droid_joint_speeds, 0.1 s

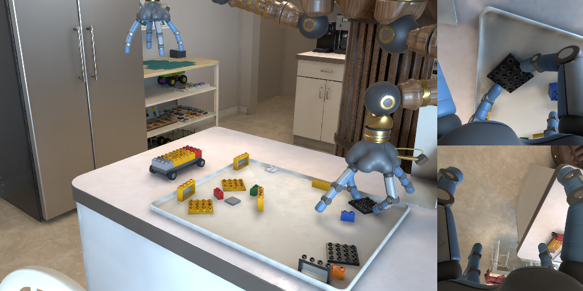R joints 50 106 -84 82 105 -98 -56, 751 -349 1233, 0 0 -100, 0 100 0, 195, tips 0 -110 179, 109 0 179, 0 109 179, -109 0 179. L joints 103 86 -103 124 79 -81 -67, 416 564 928, 0 0 -100, 0 100 0, 54, tips 0 37 168, 145 0 158, 0 -37 167, -145 0 158. Torso joints 347. Base. Camera 1128 1309 1439, -35 -87 -35, -93 37 1

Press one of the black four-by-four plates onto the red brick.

[0.00, 0.00, 0.00, 0.00, 0.00, 0.00, 0.00, 0.00, 0.000, 0.000, 0.000, 0.000, 0.000, 0.000, 0.000, 0.000, 0.000, 0.000, 0.000, 0.000, 0.00, 0.01, 0.02, 0.00, 0.02, -0.01, 0.00, 0.80, 0.000, 0.000, 0.000, -0.009, 0.000, 0.007, 0.000, 0.000, 0.000, 0.020, 0.000, 0.008, 0.000, 0.000, 0.000, 0.00]
